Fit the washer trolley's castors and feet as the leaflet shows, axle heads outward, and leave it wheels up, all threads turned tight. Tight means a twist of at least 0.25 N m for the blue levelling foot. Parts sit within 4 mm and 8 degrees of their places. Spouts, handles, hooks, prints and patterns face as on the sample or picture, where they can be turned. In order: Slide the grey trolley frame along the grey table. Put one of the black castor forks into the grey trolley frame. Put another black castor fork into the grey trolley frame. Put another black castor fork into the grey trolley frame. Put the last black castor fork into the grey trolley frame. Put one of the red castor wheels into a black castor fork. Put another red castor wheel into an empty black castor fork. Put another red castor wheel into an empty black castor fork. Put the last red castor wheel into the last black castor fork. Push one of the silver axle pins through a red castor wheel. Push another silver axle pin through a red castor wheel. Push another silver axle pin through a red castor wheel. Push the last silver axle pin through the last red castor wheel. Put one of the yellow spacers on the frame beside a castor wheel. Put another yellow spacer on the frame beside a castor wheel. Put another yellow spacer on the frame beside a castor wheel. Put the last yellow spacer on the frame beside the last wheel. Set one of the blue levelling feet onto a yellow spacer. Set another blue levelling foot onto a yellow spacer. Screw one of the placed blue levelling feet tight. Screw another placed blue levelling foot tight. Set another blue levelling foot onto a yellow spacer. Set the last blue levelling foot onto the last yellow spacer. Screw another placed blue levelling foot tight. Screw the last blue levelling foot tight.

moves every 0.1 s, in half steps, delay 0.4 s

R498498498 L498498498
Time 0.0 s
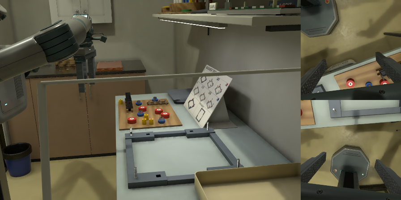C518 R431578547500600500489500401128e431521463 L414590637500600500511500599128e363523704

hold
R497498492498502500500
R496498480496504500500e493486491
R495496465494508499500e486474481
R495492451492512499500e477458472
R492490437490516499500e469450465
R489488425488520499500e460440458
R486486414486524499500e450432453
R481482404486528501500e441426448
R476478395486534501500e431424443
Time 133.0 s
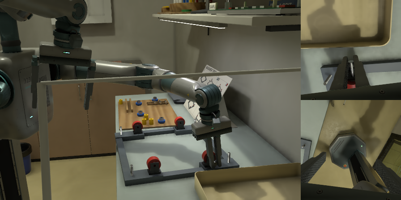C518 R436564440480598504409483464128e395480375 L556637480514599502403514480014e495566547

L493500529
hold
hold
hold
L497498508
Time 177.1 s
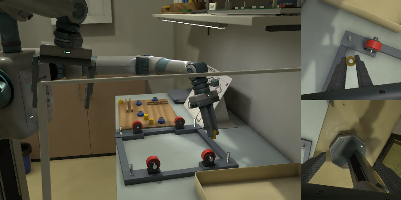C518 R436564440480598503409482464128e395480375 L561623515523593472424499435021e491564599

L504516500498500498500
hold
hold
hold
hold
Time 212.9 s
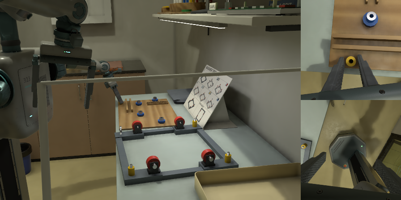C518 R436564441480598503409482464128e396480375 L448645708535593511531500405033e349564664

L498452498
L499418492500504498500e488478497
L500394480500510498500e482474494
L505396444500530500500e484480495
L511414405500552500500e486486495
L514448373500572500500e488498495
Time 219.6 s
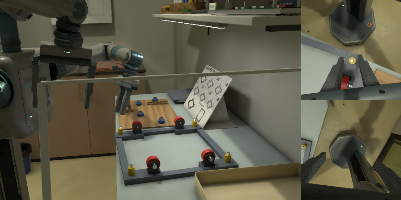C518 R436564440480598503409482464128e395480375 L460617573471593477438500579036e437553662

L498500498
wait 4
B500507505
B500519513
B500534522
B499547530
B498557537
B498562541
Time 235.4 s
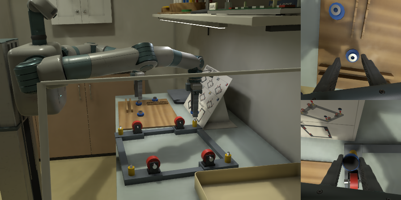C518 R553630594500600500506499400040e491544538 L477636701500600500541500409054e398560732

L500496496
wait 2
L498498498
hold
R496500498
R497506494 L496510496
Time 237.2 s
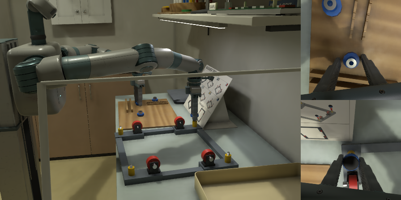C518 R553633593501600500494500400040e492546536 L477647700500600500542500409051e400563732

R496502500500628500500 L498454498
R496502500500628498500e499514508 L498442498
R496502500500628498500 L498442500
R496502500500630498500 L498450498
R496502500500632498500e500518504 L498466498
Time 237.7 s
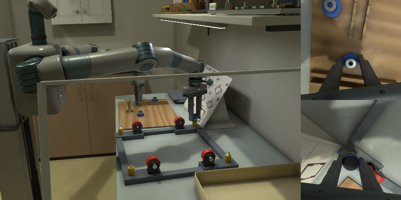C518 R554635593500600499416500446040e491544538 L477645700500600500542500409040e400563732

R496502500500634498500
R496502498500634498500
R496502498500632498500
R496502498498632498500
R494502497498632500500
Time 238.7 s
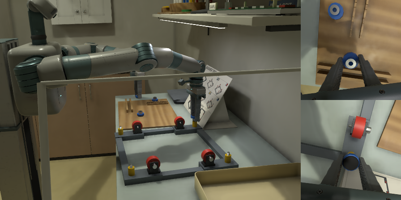C518 R554635592499600500472500596040e491545539 L477635700500600500542500409040e399560732

hold
hold
R494502499498494500514 L498494496
R494502499498464500500e502526504 L502480484496502498500
R496500500498428500500 L505464464488502497500
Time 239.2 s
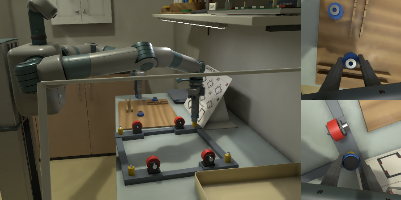C518 R554635592500600501537500593040e491544539 L477635700500600500542500409040e399560732

R498498496500402500500 L511444431476504494500
R498496496500392500500 L516432397465506491500
R496498498500390500500 L522420370455506488500e510488499
R496498500500390500500 L524414358449506487500e514488497
R496498500500390500500 L526410352447508487500
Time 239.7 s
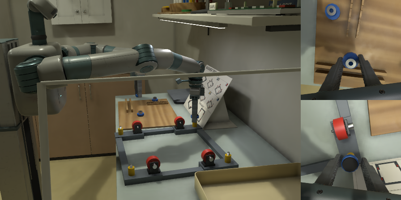C518 R554636593500600500512501599054e491546538 L478631697501600496541496409040e398559732

R498494498500396500500 L524408350445508487500
R496474498500426500500 L524406350445508485500
R494452495502462500500 L524406352445506485500
R485424493510486497500 L521410361449506487500
R475408488520492496500 L520414371453506488500e535506489
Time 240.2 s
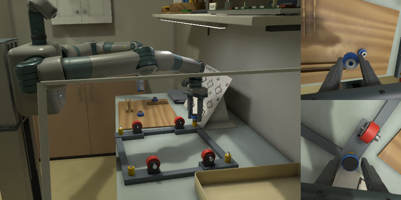C518 R554636593500600499435501576054e492548537 L483614669509592463534462414040e401557732

R462404480531488493500 L517420379455506490500
R450406475541484490500 L517426387459506488500
R440410472545482488500e490438326 L514430395461506490500
R433402470553478487500e478458311 L516424391459506488500
R421388468562474486500e465482298 L517414379455506488500
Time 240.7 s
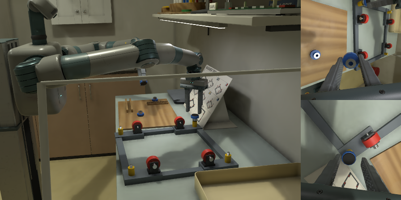C518 R551623592502600506417498556054e493540529 L489595639514571431525430433040e407558730

R413374462570472484500e452512285 L521406367449506487500
R408366457572470485500 L521402359447506487500
R406364455574470483500 L521400359447506487500
R404364457574470483500 L521398361445506485500
R404364455574470483500 L518402371447506485500
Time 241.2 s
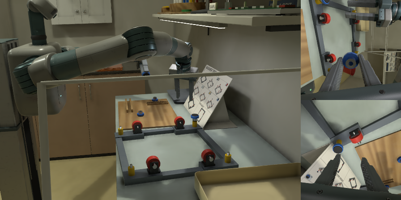C518 R538602586508590543408490539054e490526490 L493579615516545412515411457040e415562727

R404360453572470483500 L515410379451506487500
R406364451570470484500 L513424401459506490500
R412372452566472484500e445604424 L509442425469504493500
R426394459555476487500 L506464456480502494500
R443418470543482490500 L500480480490500497500
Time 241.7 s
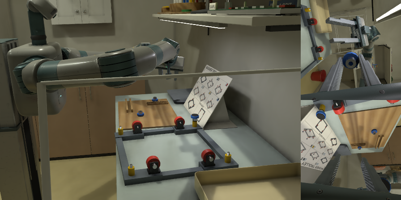C518 R520576578505559581402488514054e476539449 L498560588514510401505401490040e434573716

R461446482529488495500
R481472492516492498500
hold
hold
hold
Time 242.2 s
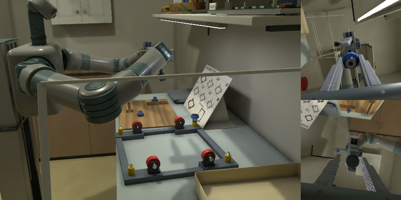C518 R502549567492517598400499492054e464558432 L501548572511488401499401512040e445584704

hold
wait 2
R497500506 L496498502
L496498504
hold
L498498502
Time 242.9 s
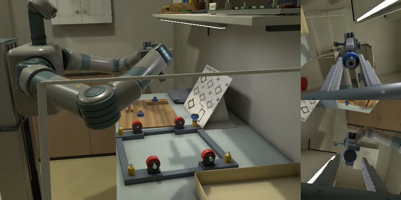C518 R501547567489512599401500489054e463562432 L500548572511488401499401512040e446584704

hold
hold
R497500514
R495502530502498500500
R494502546
R493504550
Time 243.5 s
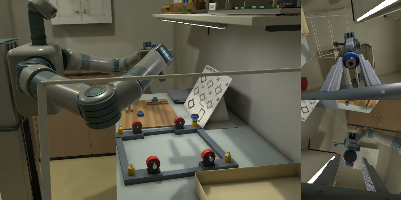C518 R501548567489512599401500489054e464562432 L500548573511488401499401512040e445584704

R494502546
R492502537
R494500524
hold
hold
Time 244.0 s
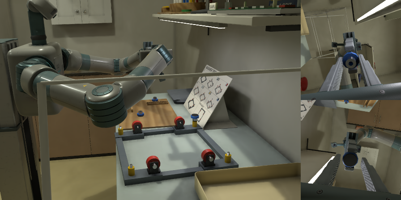C518 R500548575488511599401500488054e468562436 L500548573511488401499401512040e445584704

hold
R498498500500500500460
R498498500500500500460
R496498500500500500460
hold
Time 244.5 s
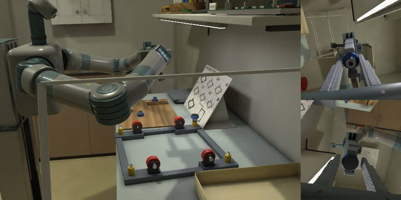C518 R500549578488511599401500488054e470562439 L500548573511488401499401512040e445584704

hold
hold
L498498502500500500514
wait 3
R499496488 L497500512
R501494468 L495504532
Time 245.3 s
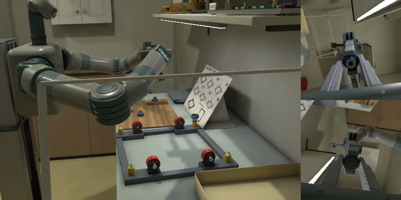C518 R500549578489511599401500488040e470562439 L500548573510488401499401512040e445584704

R514504441494496497500 L505522549510496503500
R530524416485490491500e480498478 L527552555527492511500
R551552406472482481500e495488493 L554584545548488519500
R572578402460474472500 L580610530566484526500e524380506
R585598406453470467500 L593624517576480529500
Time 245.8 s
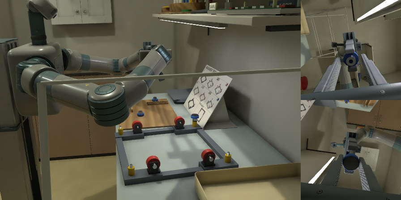C518 R500549576488511599401500488040e469562437 L500548575510488401499401512054e444584705

R593606406449468467500 L599632511581478532500
R593606406449468465500 L599630515581476532500
R593606406447468465500 L595626517583476532500
R593604404447468463500e551462573 L592624521584476530500
R595604405447468465500 L590622521584478530500
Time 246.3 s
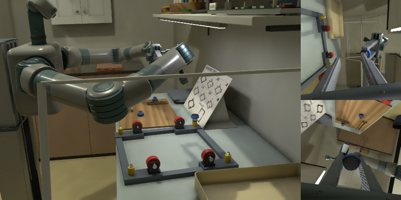C518 R514563555477537590405512471040e469560437 L514570583519530406516405473054e444567709

R598602403447468465500 L588620522582478530500
R597600405449468465500 L586616520580478530500
R593594408449470465500 L579606519576480527500
R589588412453472465500 L567594516568482525500
R584582416455472468500 L555580513558486522500
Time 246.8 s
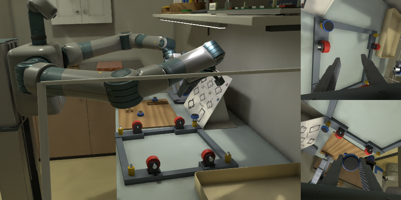C518 R535586535473572564420519444040e479554450 L535598588517581444544443431054e462542689

R590582414453472467500 L535568507541490514500
R595586413451470465500 L518558502525494508500
R590592420455472468500 L504540500
R575594433462476472500 L498522502
R550584457474484479500
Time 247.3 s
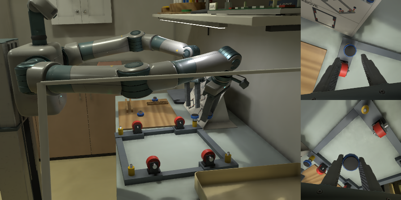C518 R555606515482594530439513422040e486551465 L552619592502600493561493421054e479539649

R527568474 L496500500
R511540493493496493500
hold
hold
hold
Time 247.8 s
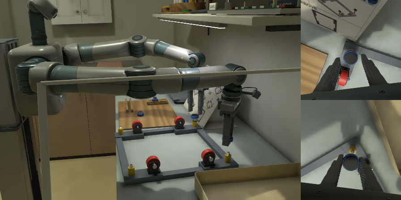C518 R572626500498600502454501411040e491555475 L554626593500600501563501422054e482544637

hold
hold
hold
R496496502
R496494502
hold
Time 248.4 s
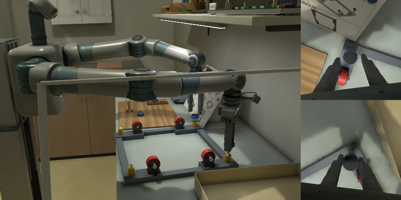C518 R573630500500600500455500411040e491558476 L554626592500600500563500422054e482544637

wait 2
R494506501 L496516504
R492514501 L493534505498498500500
R492520501 L493548505
R494518501 L496546504
R496516502 L496528502
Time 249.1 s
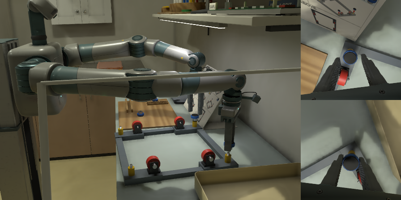C518 R573630500500600500455500411040e491557475 L554626592500600500563500422054e482544637

R496514502500508500500 L496512502
R496512502500544500500
R496512502500588500500 L498500502
R496512502500620500500
R496512502500632500500e505506513
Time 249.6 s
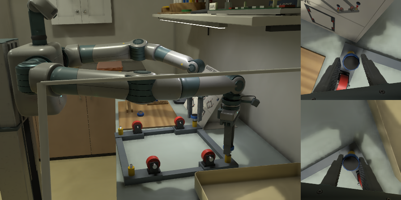C518 R572633500500600500455500411040e490559475 L553634593500600500564500423054e482549637

R498502504500632500500e504496516
R496500504500632500500
R498500504500634500500
R498500504500634500500
R498500504500634500500
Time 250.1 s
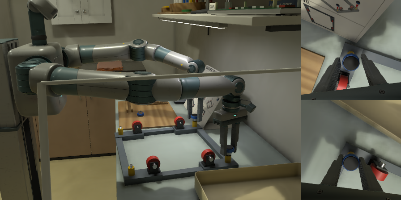C518 R572635499500600500408500461040e490560475 L553635593500600500563500423054e482549637

R496500504500634500500
R496500504500634500500
R496500502500634500500
R496500502500634500500
R496500502500634500500
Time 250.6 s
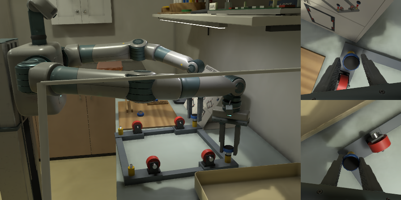C518 R573635499500600500418500557040e491559476 L553634593500600500564500423054e482549637

R496500502500634500500
R496500502500634500500
R496500504500634500500
R496500504500626500500
R496500504500590500500
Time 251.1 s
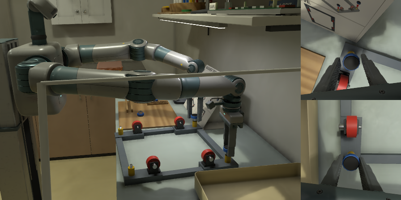C518 R573635499500600501494499600040e491559475 L553634593500600500564500423054e482549638

hold
hold
hold
hold
R496496504500500502510 L498498502500456500495
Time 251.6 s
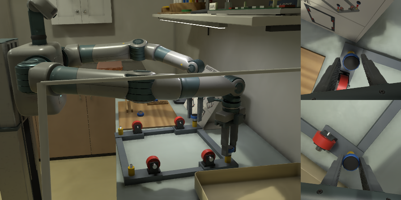C518 R573635499501600500577499564040e490558474 L553634593500600500564500423054e482549638

R493492505500492502509 L498498502500412500500
R496492504500458502500 L498498502500380500500
R496490502500418500500 L496498502500372500500
R496494502500388500500 L494498501502370500500
R496496502500376498500 L496498502502370500500
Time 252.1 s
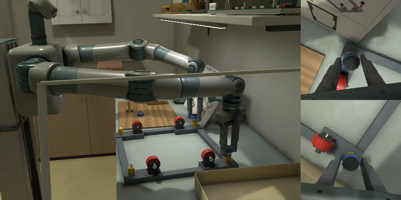C518 R573635499500600500581500559050e490558475 L553635593500600500573500431049e482549637

R496498502500374498500 L498496502500370500500e500490482
R496498500500374500500 L498496502500376500500
R496496502500374500500 L498496502500412500500
R496496502500374500500
R498498502500372500500
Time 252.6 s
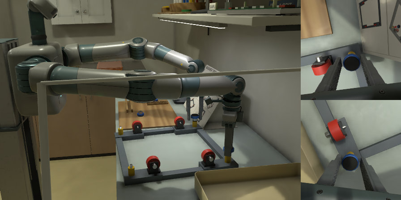C518 R572634499499600500535500594049e491558475 L553635593500600500599500511049e482547636

R498498502500372500500
R496498502500374500500 L496498502
R496496502500374500500
R496496502500374500500
R496496502500374500500
